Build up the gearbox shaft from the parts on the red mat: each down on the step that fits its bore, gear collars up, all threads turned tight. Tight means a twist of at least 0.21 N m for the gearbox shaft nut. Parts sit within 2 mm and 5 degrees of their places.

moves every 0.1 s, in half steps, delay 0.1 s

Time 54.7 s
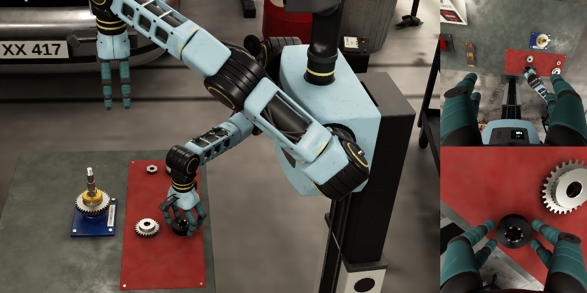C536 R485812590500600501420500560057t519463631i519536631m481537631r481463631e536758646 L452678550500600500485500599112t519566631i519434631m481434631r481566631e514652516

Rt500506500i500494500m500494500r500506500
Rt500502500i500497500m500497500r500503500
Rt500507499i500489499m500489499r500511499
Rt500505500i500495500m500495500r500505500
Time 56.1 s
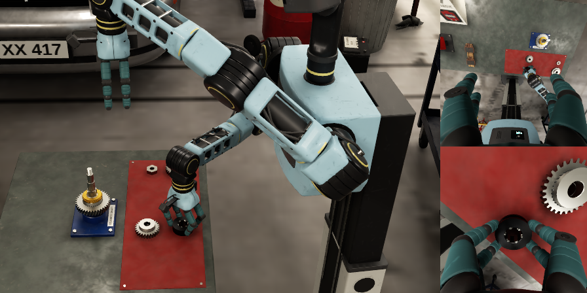C536 R485812590500600500420500560043t519470631i519530631m481527631r481472631e536758646 L452678551500600500485500599112t519566631i519434631m481434631r481566631e514652516

R503476499
R503480499
R503486499
hold
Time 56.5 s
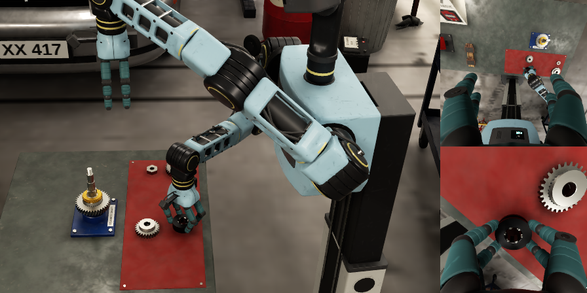C536 R485809590500600500420500560043t519470631i519530631m481527631r481472631e536757646 L452678551500600500485500599112t519566631i519434631m481434631r481566631e514652516

hold
hold
R498470499
R491440499
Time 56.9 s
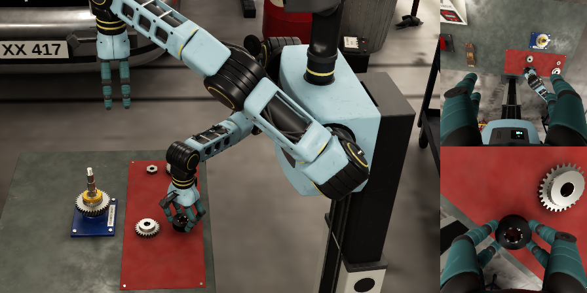C536 R485809590500600500420500560043t519470631i519530631m481527631r481472631e536757646 L452678551500600500485500599112t519566631i519434631m481434631r481566631e514652516

R466414503500502500500
R438404508500506500500
R413404510500508500500e417480485
R401406512500508500500e395460498
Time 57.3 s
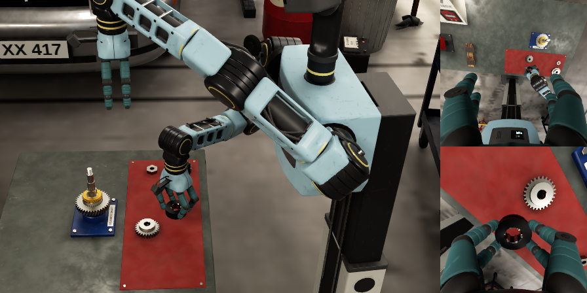C536 R479795591500600500421500561043t519470631i519530631m481527631r481472631e531757645 L452678551500600500485500599112t519566631i519434631m481434631r481566631e514652516

R393408515500508500500e384438510
R392408516500508500500e384424514
R392408516500508500500e390412515
R394408516499508502500e397406510
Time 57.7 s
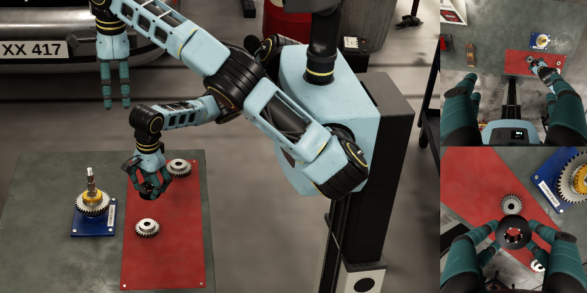C536 R460781593501600500424500565043t519470631i519530631m481527631r481472631e514748646 L452678551500600500485500599112t519566631i519434631m481434631r481566631e514652515

R394408516499510502500e407400505
R394412516499510502500e416398498
R396422517501508503500e427406486
R400436514501508503500e441424471
